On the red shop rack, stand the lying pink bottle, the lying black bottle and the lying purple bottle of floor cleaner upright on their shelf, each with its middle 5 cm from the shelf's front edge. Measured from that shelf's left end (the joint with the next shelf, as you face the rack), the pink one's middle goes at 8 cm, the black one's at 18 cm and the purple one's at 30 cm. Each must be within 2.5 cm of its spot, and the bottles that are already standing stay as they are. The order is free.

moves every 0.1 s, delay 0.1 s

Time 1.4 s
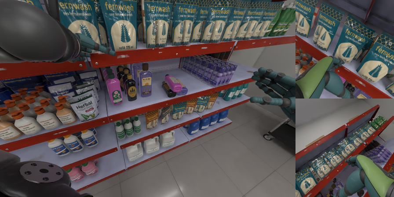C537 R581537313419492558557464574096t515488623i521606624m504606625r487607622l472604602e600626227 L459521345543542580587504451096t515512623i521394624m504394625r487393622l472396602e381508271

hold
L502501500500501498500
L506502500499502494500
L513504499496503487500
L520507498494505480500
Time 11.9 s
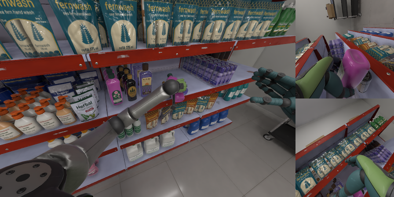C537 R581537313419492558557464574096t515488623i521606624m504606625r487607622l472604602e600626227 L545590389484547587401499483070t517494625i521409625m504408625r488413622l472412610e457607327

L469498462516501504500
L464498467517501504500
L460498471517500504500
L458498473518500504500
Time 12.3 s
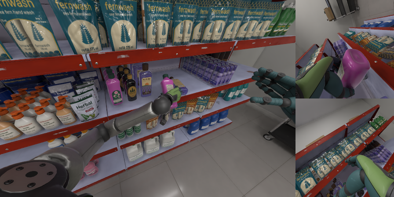C537 R581537313419492558557464574096t515488623i521606624m504606625r487607622l472604602e600626227 L529589375484523596401497484070t517494625i522409625m505408625r488413622l472412610e438613322

L457499474518500505500
L457499475518500505500
L458499476518499504500
L458499478517497504500e451491477
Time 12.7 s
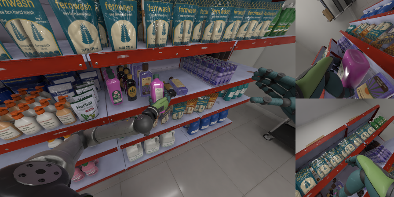C537 R581537313419492558557464574096t515488623i521606624m504606625r487607622l472604602e600626227 L511588363484495599401496483070t517494625i522409625m505408625r488413622l472412610e415613312

L458500482517495504500t497453488e455488478
L460500487516492504500e463489479
L460501489515490504500e469489480
L460502490515489504500e472488482
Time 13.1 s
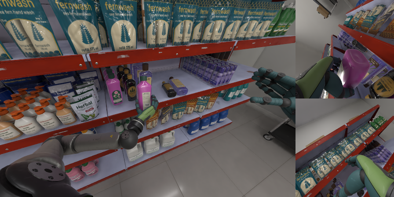C537 R581537313419492558557464574096t515488623i521606624m504606625r487607622l472604602e600626227 L492587356475471592404495473070t516494625i522409625m505408625r488413622l472412610e398608303

L459502491515488504500e475485484
L460502492515488504500
L461502493515489504500
L462502496514489504500
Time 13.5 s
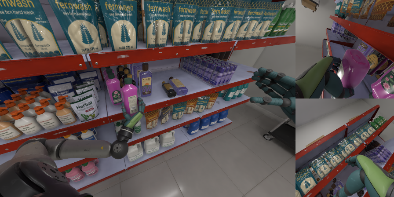C537 R581537313419492558557464574096t515488623i521606624m504606625r487607622l472604602e600626227 L474588352464450579410498457070t516494624i522409625m505408625r488413622l472412610e387600296

L465501501512490503500
L471502510508493502500
L477503519505495502500
L482503526
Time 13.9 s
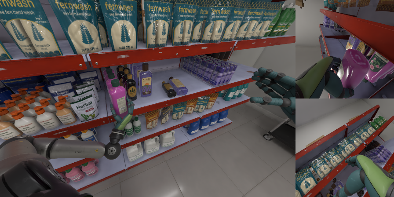C537 R581537313419492558557464574096t515488623i521606624m504606625r487607622l472604602e600626227 L461589355458439567415501447070t515495624i522410625m505409625r488413622l472412610e382593295

L486503529
L488502529
L489502526
L491501519
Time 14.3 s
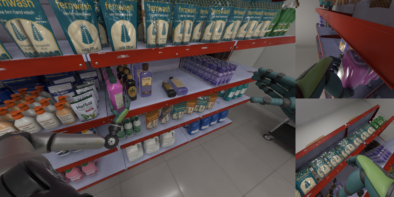C537 R581537313419492558557464574096t515488623i521606624m504606625r487607622l472604602e600626227 L456591367458438566415501447070t515495624i522410625m505408625r488413622l472412610e381589297

L495500512
L498499506
hold
hold
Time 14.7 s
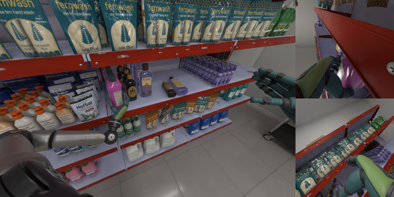C537 R581537313419492558557464574096t515488623i521606624m504606625r487607622l472604602e600626227 L454591370458438566415501447070t515495624i522410625m505409625r488413622l472412610e381588297

hold
hold
Lt500453489
L500501500
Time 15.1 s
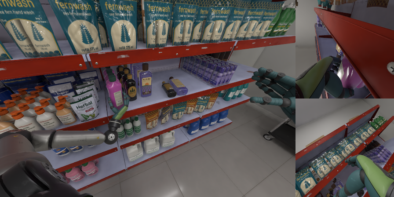C537 R581537313419492558557464574096t515488623i521606624m504606625r487607622l472604602e600626227 L454591370458438566415501447070t515495624i522410625m505409625r488413622l472412610e381588297

L501503500
L501504500
L500503501
L500504501
